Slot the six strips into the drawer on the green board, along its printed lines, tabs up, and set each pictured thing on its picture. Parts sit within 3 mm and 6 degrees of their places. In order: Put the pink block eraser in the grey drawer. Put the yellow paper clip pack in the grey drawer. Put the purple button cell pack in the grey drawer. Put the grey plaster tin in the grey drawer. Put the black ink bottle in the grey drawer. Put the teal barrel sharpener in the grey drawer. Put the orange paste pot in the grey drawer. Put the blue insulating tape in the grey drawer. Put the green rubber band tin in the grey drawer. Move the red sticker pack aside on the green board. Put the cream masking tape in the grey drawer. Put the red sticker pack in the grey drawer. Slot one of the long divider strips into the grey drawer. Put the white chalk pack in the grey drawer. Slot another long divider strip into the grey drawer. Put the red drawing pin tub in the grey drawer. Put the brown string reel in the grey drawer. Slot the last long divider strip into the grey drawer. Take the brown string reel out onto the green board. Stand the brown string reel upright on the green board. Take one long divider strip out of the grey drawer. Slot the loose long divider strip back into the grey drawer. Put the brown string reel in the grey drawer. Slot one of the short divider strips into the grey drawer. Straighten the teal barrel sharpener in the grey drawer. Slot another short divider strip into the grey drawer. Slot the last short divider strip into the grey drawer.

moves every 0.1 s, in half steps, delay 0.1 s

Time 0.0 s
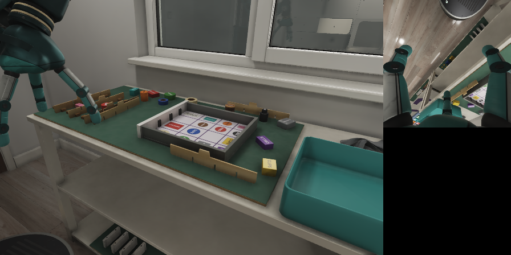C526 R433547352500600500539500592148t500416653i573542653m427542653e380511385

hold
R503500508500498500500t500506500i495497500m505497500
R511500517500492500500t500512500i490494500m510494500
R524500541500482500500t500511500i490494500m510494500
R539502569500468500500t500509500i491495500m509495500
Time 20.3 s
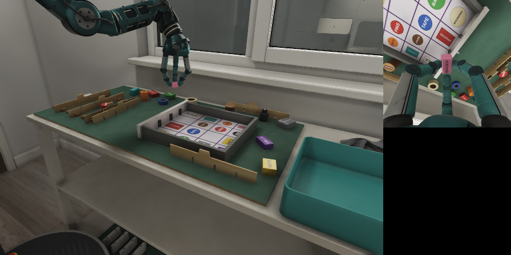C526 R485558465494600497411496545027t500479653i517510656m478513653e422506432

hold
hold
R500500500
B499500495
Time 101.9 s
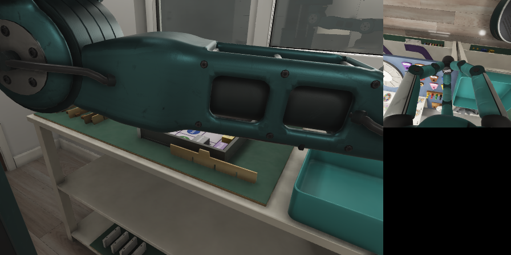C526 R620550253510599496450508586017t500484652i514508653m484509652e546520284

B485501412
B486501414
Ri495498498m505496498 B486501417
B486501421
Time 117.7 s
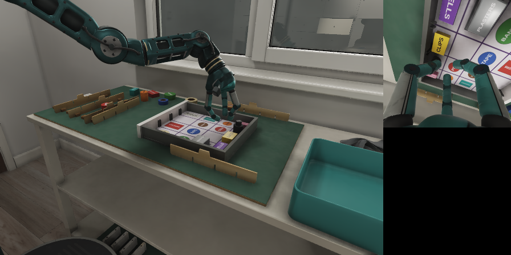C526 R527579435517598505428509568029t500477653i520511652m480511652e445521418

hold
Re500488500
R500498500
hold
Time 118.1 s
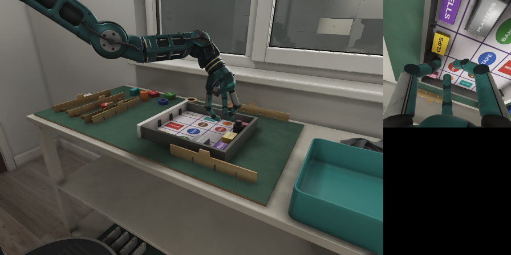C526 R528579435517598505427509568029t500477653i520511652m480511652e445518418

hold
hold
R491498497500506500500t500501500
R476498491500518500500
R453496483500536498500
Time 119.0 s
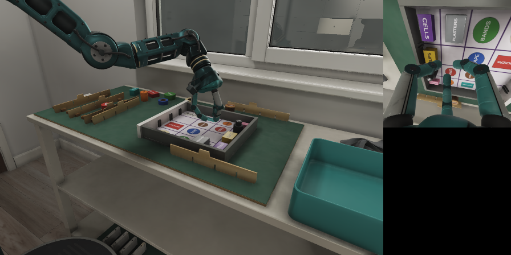C526 R512578429520598496462511592028t500478653i520511652m480511652e434529417

R417516470499564492500
R444520480499544496500
R472518490500524498500
R491512497
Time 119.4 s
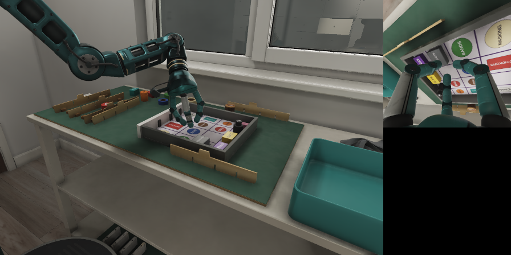C526 R498581424523597488500512599028t500478653i520511652m480511652e427533415

hold
hold
hold
R498508498
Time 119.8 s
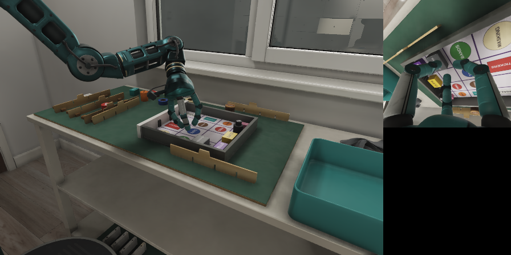C526 R497582424523597487502512599028t500478653i520511652m480511652e427533415

R498518498
R498532498498500502500
R500540498
R502542498
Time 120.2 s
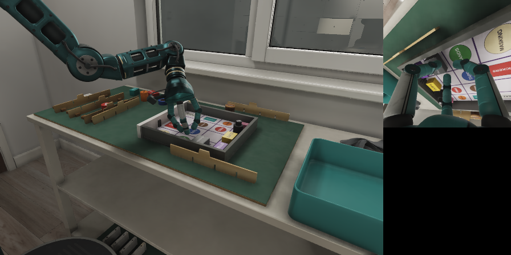C526 R497588423521597487502513599028t500478653i520511652m480511652e427533415

R503536495
R507522495
R510508497
R508500499
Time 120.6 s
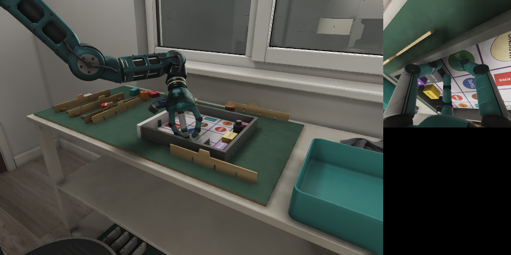C526 R498593422521597487502513599028t500478653i520511652m480511652e429533415

hold
R494492503
R489482506
R487466508
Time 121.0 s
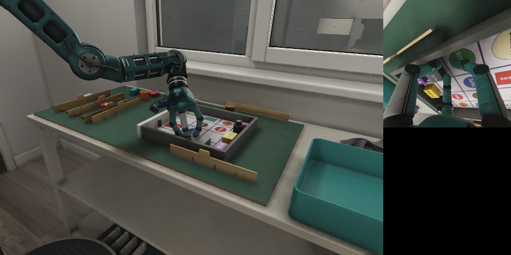C526 R497592423522597487502513599028t500478653i520511652m480511652e428533415

R491454505
R495458505
R496472503
R498486500
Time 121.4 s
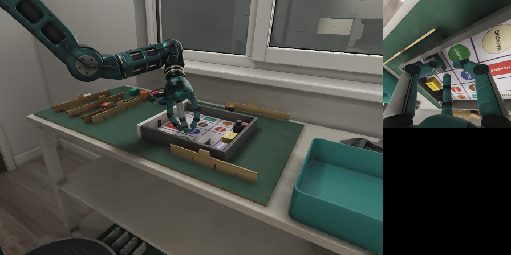C526 R496584424522597487502513599028t500478653i520511652m480511652e427534416

hold
hold
hold
R500490502t500494500i504502500m496502500
R501478508500498500500t500489500i509505500m491505500
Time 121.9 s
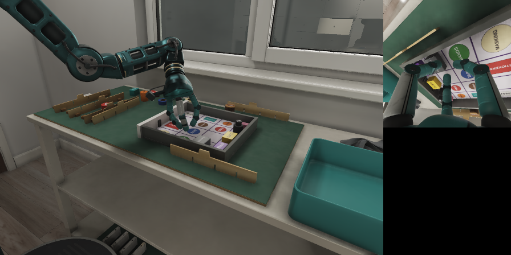C526 R496582424522597487502513599033t500475653i521512652m479512652e427534416

R497470537502488500500t500485500i513508500m487508500
R492472568502476502500t500484499i515508500m485508500
R484480593503468504500
R479492604503466504500t500494500
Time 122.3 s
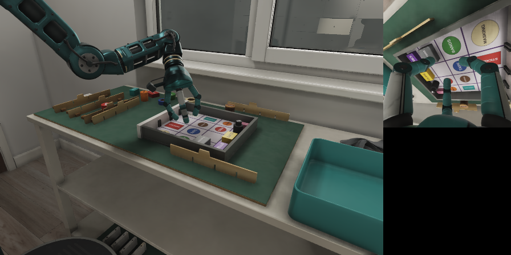C526 R494577438522597492485512598067t500458652i536521653m464521653e426532420

R474500607505464503500
R469500606505464503500
R463500603505464503500
R458500599505464503500
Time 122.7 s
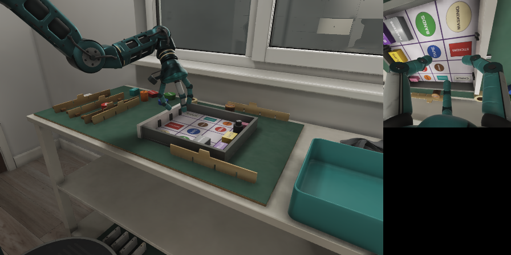C526 R488577458521598499463509593070t500457653i537522653m462522653e423530429

R454500598505464503500
R450500597503466504500
R446500595503466504500
R443502591505466503500
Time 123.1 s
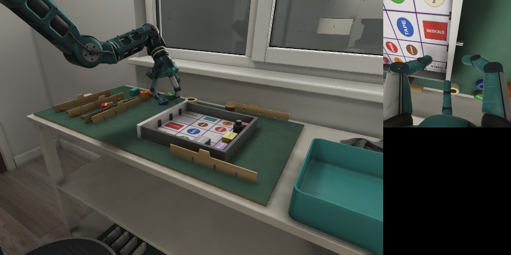C526 R477577478518598505441506581070t500457653i537522653m462522653e418528436

R438500588505466503500
R434502587505466503500
R430502583503466504500
R427502580503466504500
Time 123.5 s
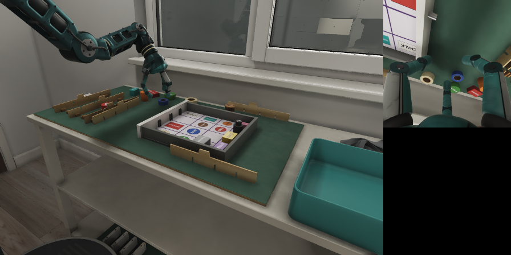C526 R462578498513598511421503562070t500457653i537522653m462522653e412526442

R426502574503468504500
R431504565503472504500
R448504546502480502500
R470504527502488502500
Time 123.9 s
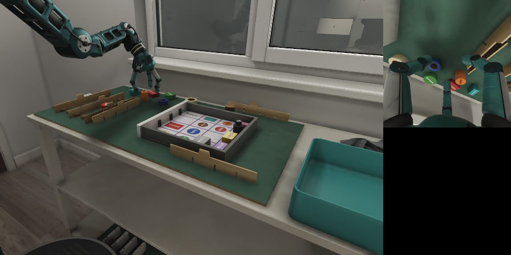C526 R450578509509599514412501548070t500457653i537522653m462522653e406524447

R487502510
hold
hold
hold
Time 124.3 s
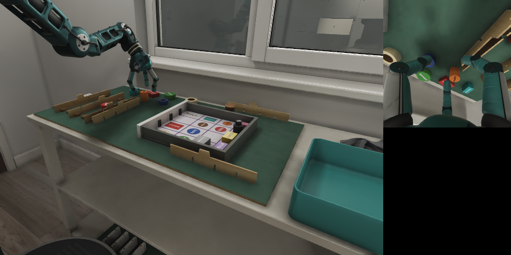C526 R448579510508598515411500546070t500457653i537522653m462522653e405524448

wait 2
Re500510498
Re500518500
Re500524500
R500496500e500526502
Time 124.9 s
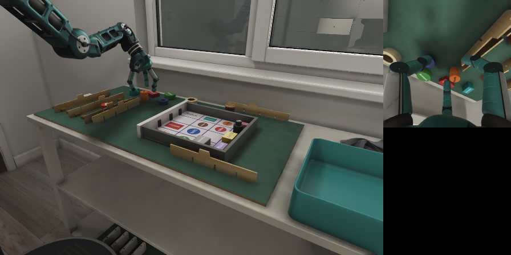C526 R448579510508598515411500546070t500457653i537522653m462522653e405527448

Re500530502
R500498500e501532504
Re503534506
Re503536508
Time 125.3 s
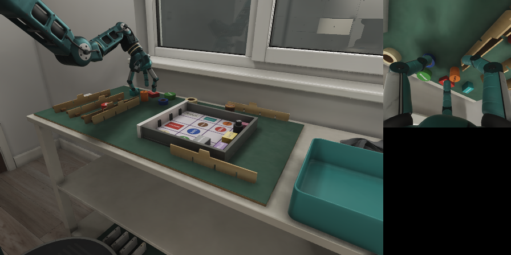C526 R448578510508598515411500546070t500457653i537522653m462522653e406534448

Re503536508
Re503534508
Re503532510
R500500500e503532510
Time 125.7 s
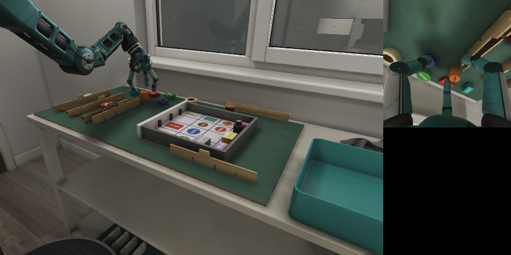C526 R448578510508598515411500546070t500457653i537522653m462522653e406541450

Re503530510
R500500500500498500500e503526508
R500500500e503522508
R500502500e503518506
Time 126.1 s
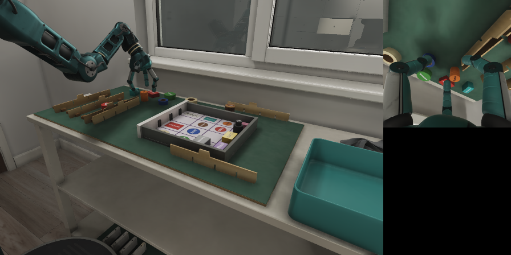C526 R448578510508598515411500546070t500457653i537522653m462522653e407546452

Re503514506
hold
hold
hold
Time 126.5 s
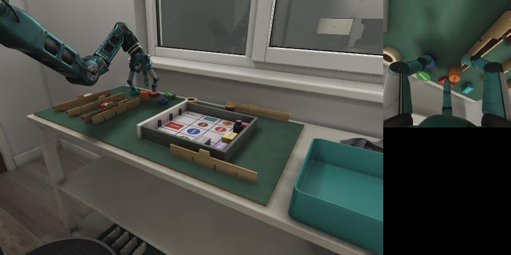C526 R448579510508598515411500546070t500457653i537522653m462522653e407548453

hold
R496502511500492500500
R490500526502480502500
R478496554507458505500
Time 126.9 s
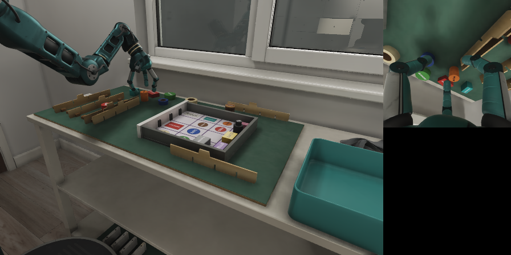C526 R447579513507598516408500540070t500457653i537522653m462522653e407548453

R465494578511438506500
R453494594515426506500
R448496599519422503500
R444496597521422503500
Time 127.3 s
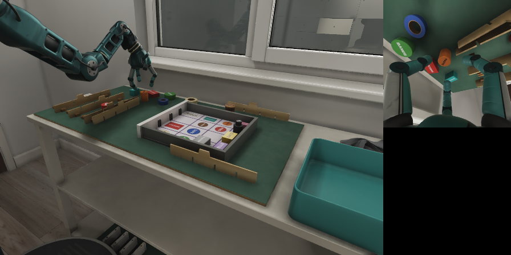C526 R439578530493597525400495493070t500457653i537522653m462522652e406544456

R440496596521424503500
R437498590523428503500
R439502582523436503500
R454506557518454501500
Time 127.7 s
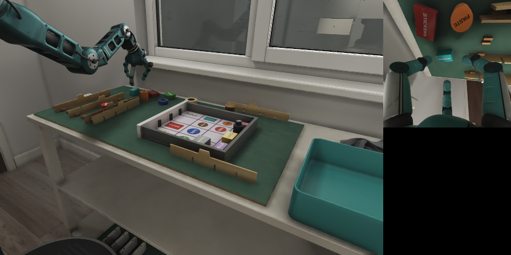C526 R426577549477593530417497445070t500457653i537522653m462522652e406539460

R471504535512472502500
R486504514508488501500
hold
R500502500
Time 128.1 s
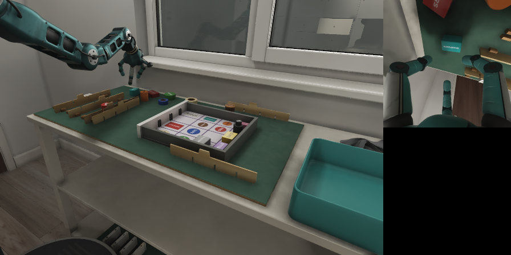C526 R422578553473591532424500435070t500457653i537522653m462522652e405538461

R500500500500500500500
hold
R500502500
R500508500
R500516500500498500500
